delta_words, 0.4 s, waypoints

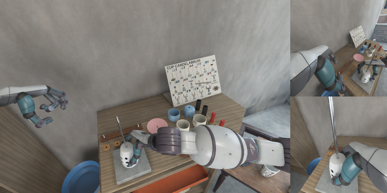R -131 561 330, -54 82 -19, -32 1 95, 72, tips 21 12 153, 34 102 155, 10 106 155. L -348 306 343, 41 91 -9, -20 0 -98, 29, tips 24 -24 134, 24 -92 135, 9 -54 93. Camera 652, -6 59 80, 100 10 0

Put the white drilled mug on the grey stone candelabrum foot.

R right 18 up 27 away 6 tipaway 0 open 24t500487500i500515500m499513500 L right 0 open 1t500500501i500500500m500500500
